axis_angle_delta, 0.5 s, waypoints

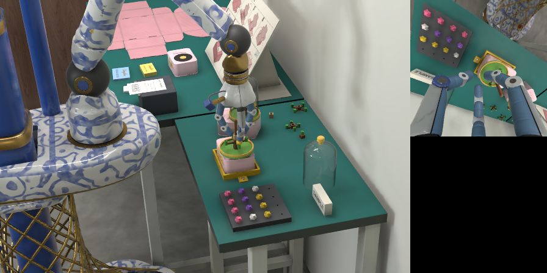R 409 -161 151, 0 1 -100, 1 100 1, 23, tips 0 -20 146, 17 10 147, -17 10 146. Base. Camera 89 -1597 1053, 14 84 -53, 98 -19 -5

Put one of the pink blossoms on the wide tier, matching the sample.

position: -4.7 -18.3 -8.6; rotation: -0.01 -0.01 1.00 16.6; gripper: 2.3; thumb: 0.0 0.1 0.0; index: 0.0 0.0 0.0; middle: 0.0 0.0 0.0
